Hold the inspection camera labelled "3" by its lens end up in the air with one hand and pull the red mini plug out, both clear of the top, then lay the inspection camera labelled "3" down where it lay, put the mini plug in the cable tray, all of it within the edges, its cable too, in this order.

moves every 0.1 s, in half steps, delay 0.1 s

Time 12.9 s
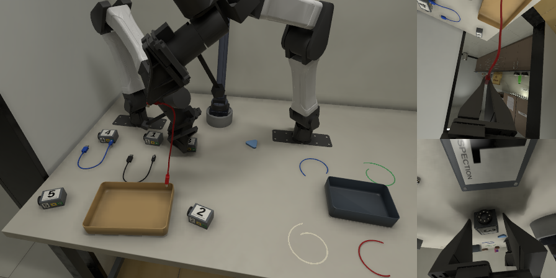C539 R478642411550587498508497600065 L465566359418551475530501405007

L444494443492472514500
L456496454494478513500
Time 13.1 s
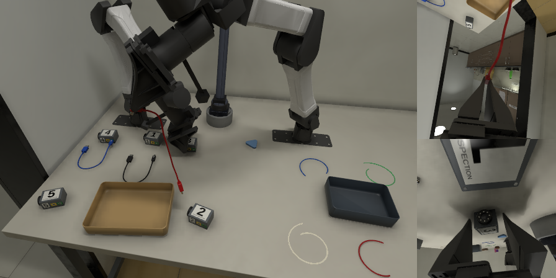C539 R478642411550587498508497600065 L459566352419547464540499409007

L464498464495482510500
L474498473497486507500
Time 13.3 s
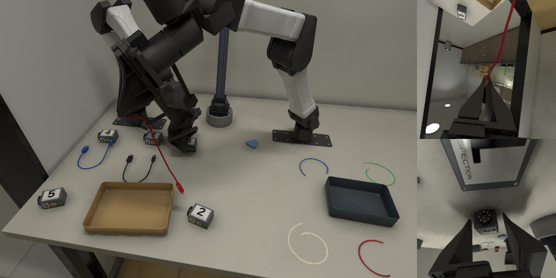C539 R478642411550587498508497600065 L455566348420543457547499412007

L482496483499492505500
L489496490
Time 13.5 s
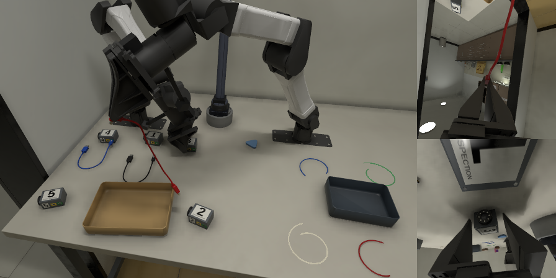C539 R478642411550587498508497600065 L452566345422541453551499414007

hold
hold
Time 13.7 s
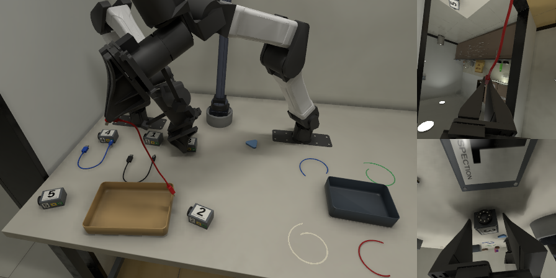C539 R478642411550587498508497600065 L451565344422539452552500415007

L500502500500498500500
hold
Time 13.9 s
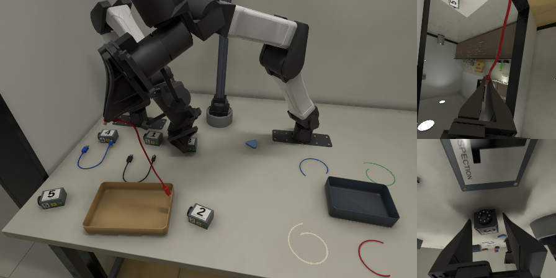C539 R478642411550587498508497600065 L451565344421539452552500415007

hold
hold
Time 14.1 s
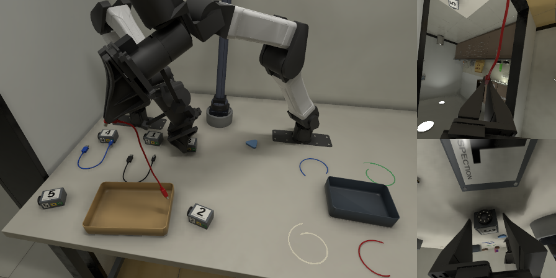C539 R478642411550587498508497600065 L451566344422540452552499415007

hold
hold
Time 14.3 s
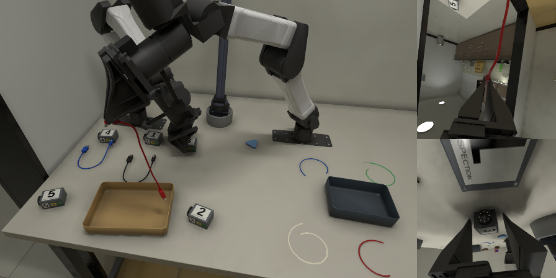C539 R478642411550587498508497600065 L451566344422540452552499415007

hold
hold
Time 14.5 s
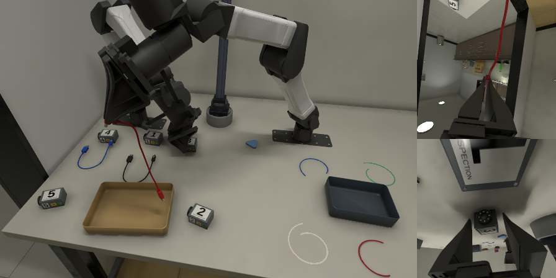C539 R478642411550587498508497600065 L451566344422540452552499415007

hold
hold
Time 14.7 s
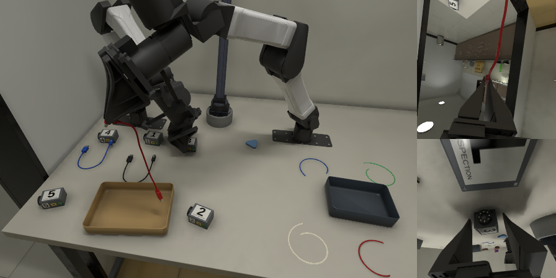C539 R478642411550587498508497600065 L451566344422540452552499415007

hold
hold
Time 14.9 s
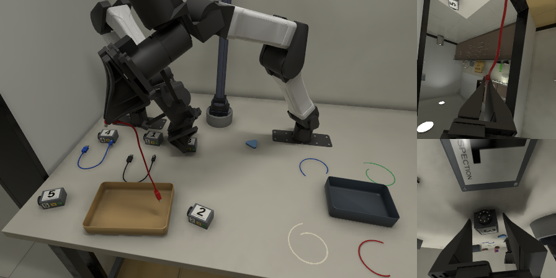C539 R478642411550587498508497600065 L451566344422540452552499415007

hold
hold
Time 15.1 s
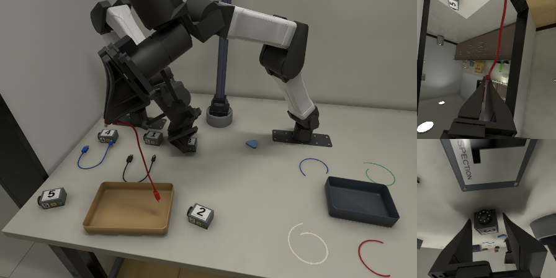C539 R478642411550587498508497600065 L451566344422540452552499415007

hold
hold
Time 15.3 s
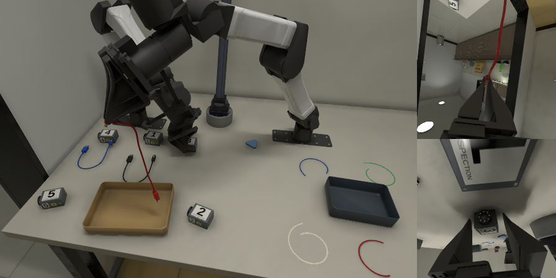C539 R478642411550587498508497600065 L451566344422540452552499415007

hold
hold
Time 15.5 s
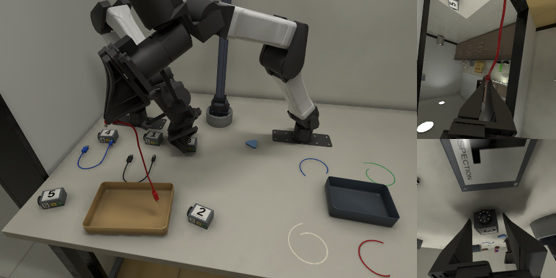C539 R478642411550587498508497600065 L451566344422540452552499415007

hold
hold
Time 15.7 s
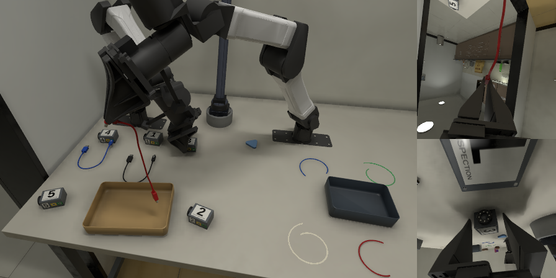C539 R478642411550587498508497600065 L451566344422540452552499415007

hold
hold
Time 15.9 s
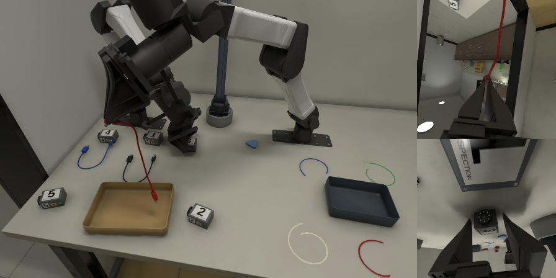C539 R478642411550587498508497600065 L451566344422540452552499415007

hold
hold
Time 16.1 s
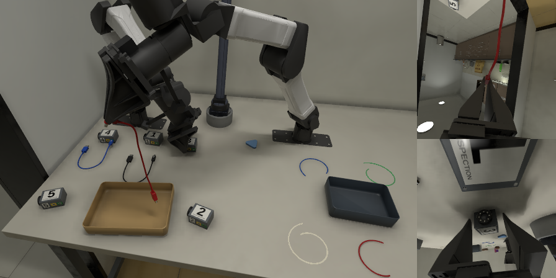C539 R478642411550587498508497600065 L451566344422540452552499415007

hold
hold
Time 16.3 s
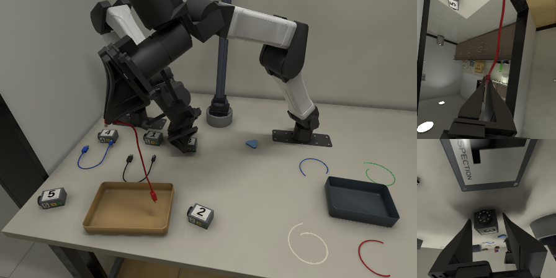C539 R478642411550587498508497600065 L451566344422540452552499415007

hold
hold
R499492498 L499506498
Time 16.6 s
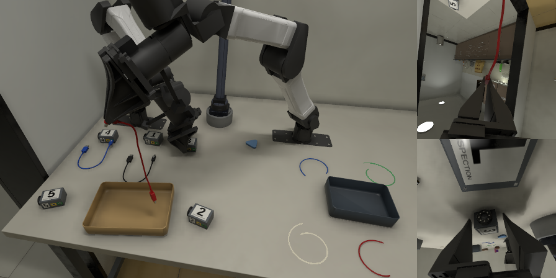C539 R478642411550587498508497600065 L451566344422540452552499415007

R496480498 L498520501502498503500
R491460501 L498546501503498505500
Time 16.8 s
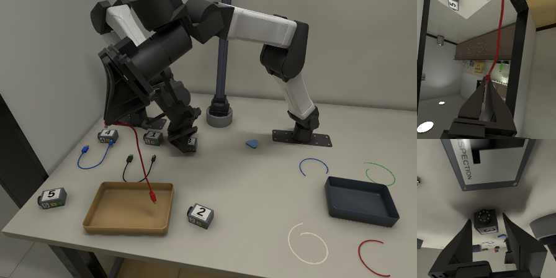C539 R477641411549587498508497600065 L451567344422540452552500415007

R482442501 L498568501504498507500
R470430504500502500500 L494586509510492508500
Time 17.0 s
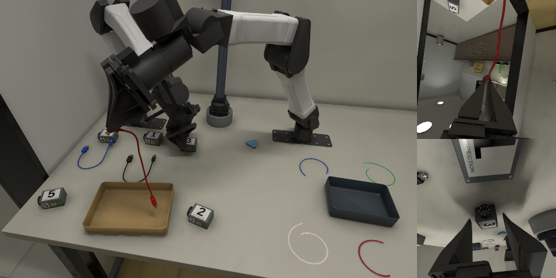C539 R476637411550587498508497600065 L451572344422540452553501415007

R458426504500506500500 L486590516516486511500
R449432505500512500500 L478584518523478512500
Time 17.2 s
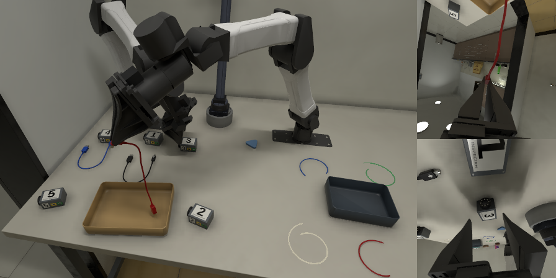C539 R473630411550587497510498600065 L450581345422540451555506417007

R445442505500514500500 L470574520528474511500
R455460504500512500500 L464568517531470512500
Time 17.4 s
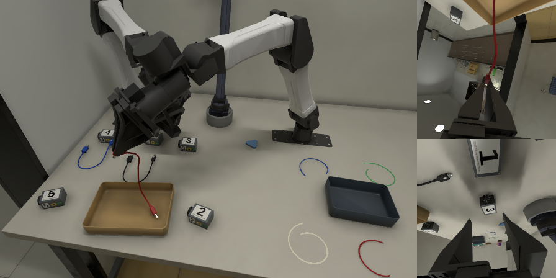C539 R468624411549587495514498599065 L448589347424541449561514422007

R469474503500508500500 L461574517532470511500
R484486500 L461574512531470509500
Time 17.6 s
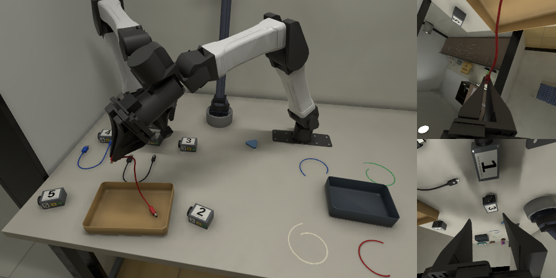C539 R464621411549587493518498598065 L445595349428544446567524430007

L459570509530470510500
L458568504530470510500
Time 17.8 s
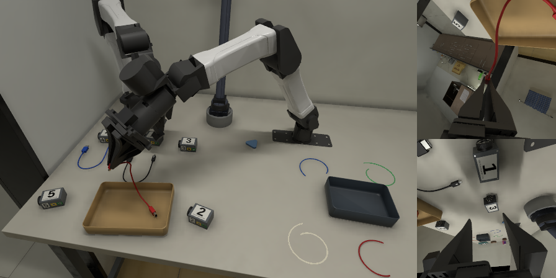C539 R463620411549587492519498598065 L441602350432547444572533439007

L458570500532468511500
L458572493533468508500
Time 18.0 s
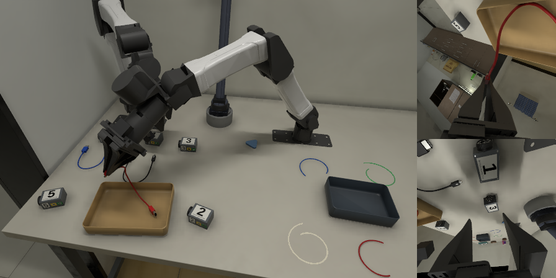C539 R463620411549587492519498598065 L437608350435550443576541450007

L460574484533470508500
L469576477533470508500
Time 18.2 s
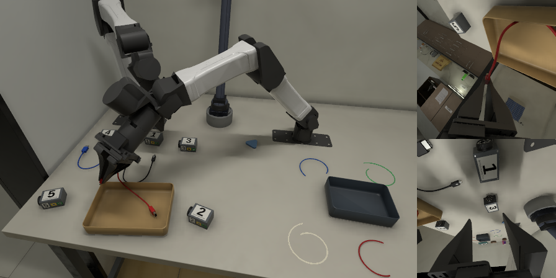C539 R463620411549587492519498598065 L433615349439554442579549463007

L479576473533470508500
L492576463532468506500
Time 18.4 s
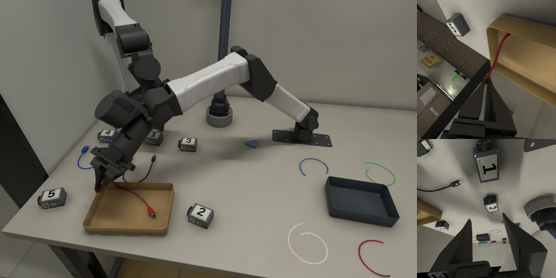C539 R463620411549587492519498598065 L429621347443558442580555476007

L505574457530470507500
L511564460527474507500
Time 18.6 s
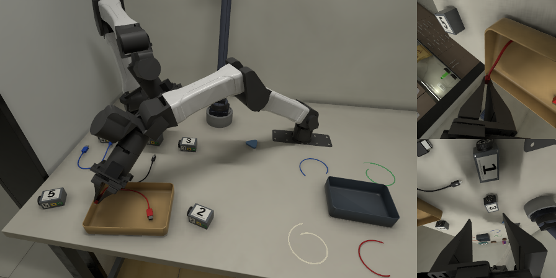C539 R463620411549587492519498598065 L429628343447563443580559490007

L515552470522480505500
L514538480516486504500
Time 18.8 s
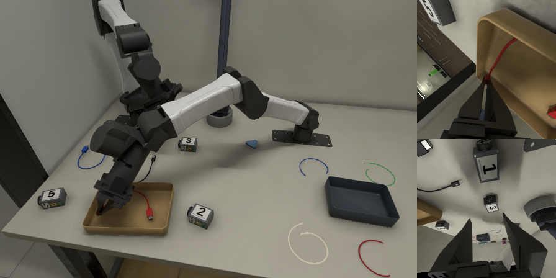C539 R463620411549587492519498598065 L430633340450566444579561501007

L511526487512490500500
hold
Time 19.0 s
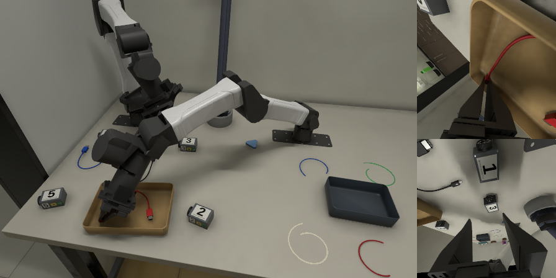C539 R463620411549587492519498598065 L431636338451567445578562507007

L503510501504498500500
hold
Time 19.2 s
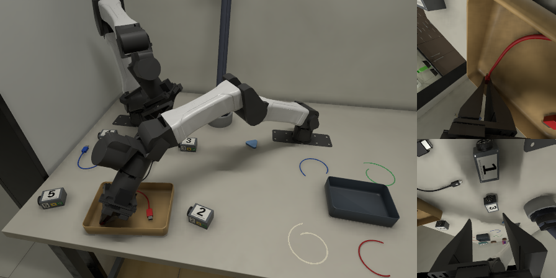C539 R463620411549587492519498598065 L431637337452568445578562509007

hold
hold
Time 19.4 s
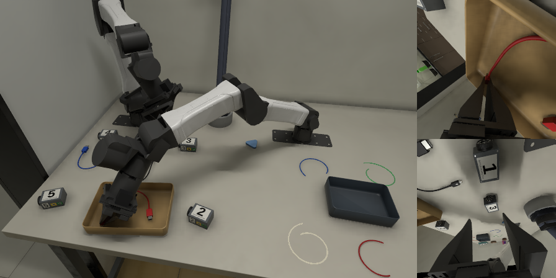C539 R463620411549587492519498598065 L431637337452568445578562509007

L502500503502500499521
L502496503
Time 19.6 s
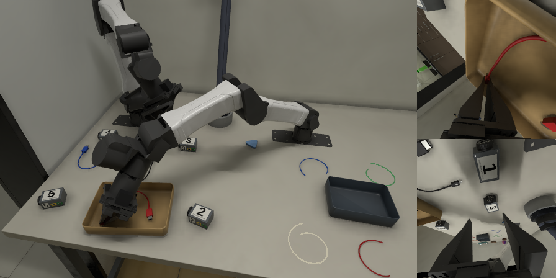C539 R463620411549587492519498598065 L431637337452568445578562509008

L504492507501502497500
L510492513500506496500
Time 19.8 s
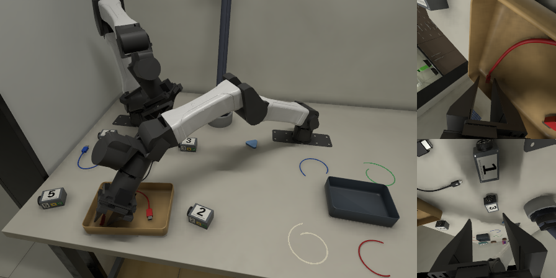C539 R463620411549587492519498598065 L431636337451568445577563509028

L519478519494510494500
L523462526490516495500
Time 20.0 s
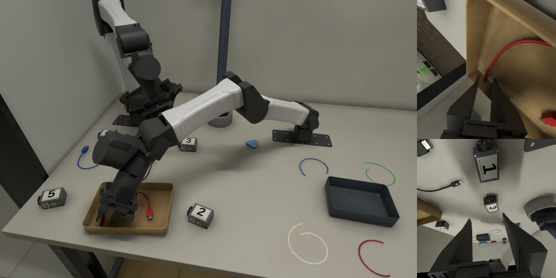C539 R463620411549587492519498598065 L432636338452568445579561507028

L526444524484522493500
R501498502 L528432523480526491500
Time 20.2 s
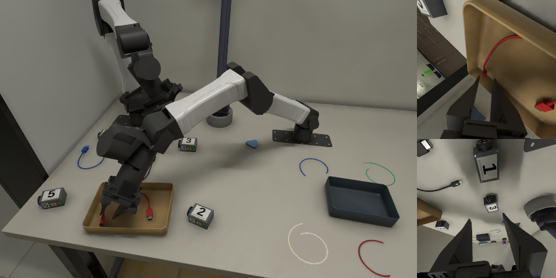C539 R463620411549587492519498598065 L435632341450568446580560501028

L528426518478528487500
L528424516477530488500
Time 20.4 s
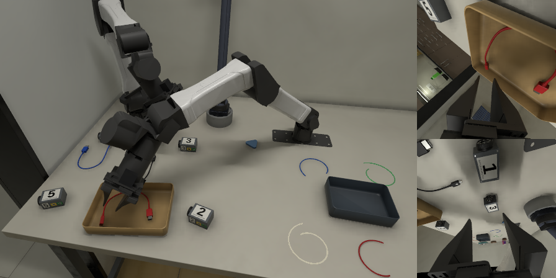C539 R463620411549587492519498598065 L437626343448566446582556490028

L529428513477530488500
L527436514479528489500
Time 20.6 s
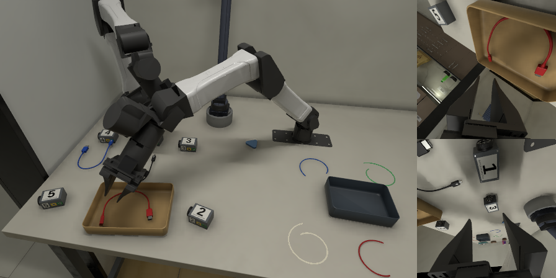C539 R463620411549587492519498598065 L440619344446564446583552478028

L520450509486522492500
L514468508491514494500
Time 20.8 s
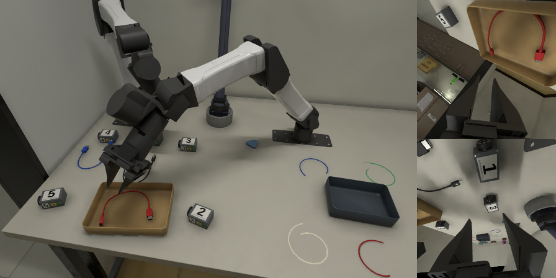C539 R463620411549587492519498598065 L442613345443562446582547468028

L509484506495508496500
hold
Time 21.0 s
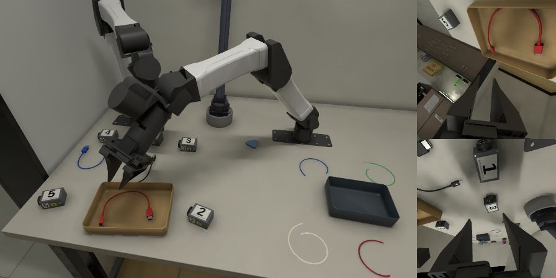C539 R463620411549587492519498598065 L443611345442562447582545464028

hold
hold
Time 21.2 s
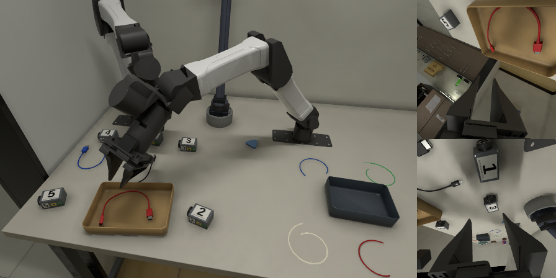C539 R463620411549587492519498598065 L444610345442562447582545463028

hold
hold
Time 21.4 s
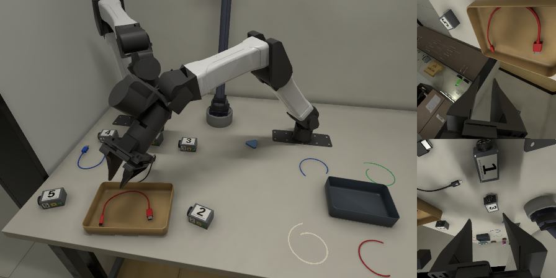C539 R463620411549587492519498598065 L444610345442562447582545463028

hold
hold
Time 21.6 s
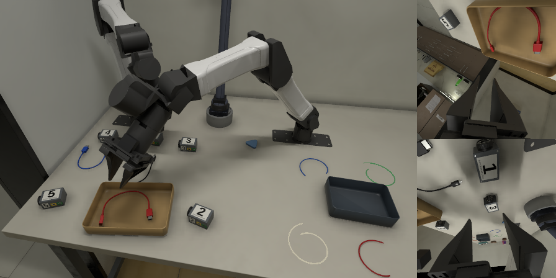C539 R463620411549587492519498598065 L444610345442562447582545463028

hold
hold
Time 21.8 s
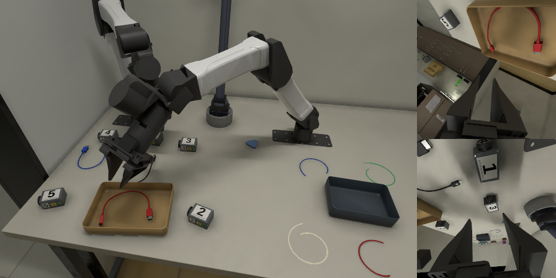C539 R463620411549587492519498598065 L444610345442562447582545463028

hold
hold
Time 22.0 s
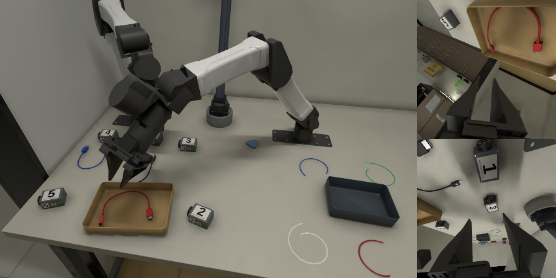C539 R463620411549587492519498598065 L444610345442562447582545463028

hold
hold
